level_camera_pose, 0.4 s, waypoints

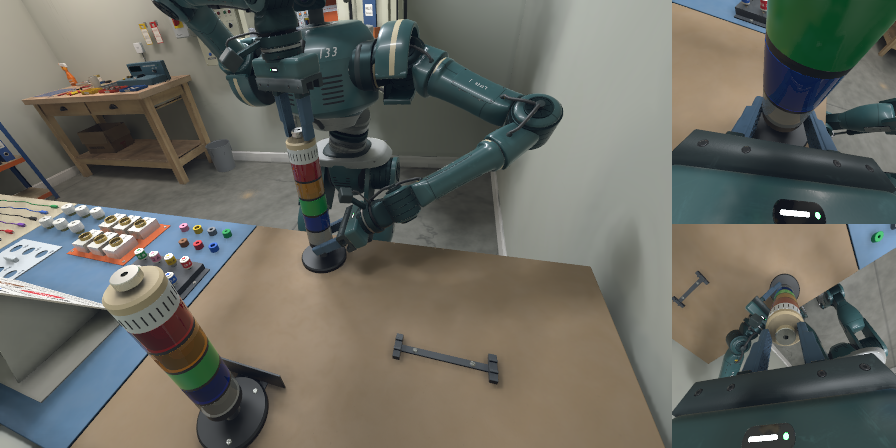R -91 185 538, 1 100 1, -77 0 64, 37. L -89 448 539, -84 50 18, 22 1 98, 55. Base. Camera 500, -8 60 80, 99 13 0
R477546384501600501423500564037 L478612385416550518522501598055 B500500500

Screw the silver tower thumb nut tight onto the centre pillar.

R477546385502600501404502473037 L478612385416550519522501598046
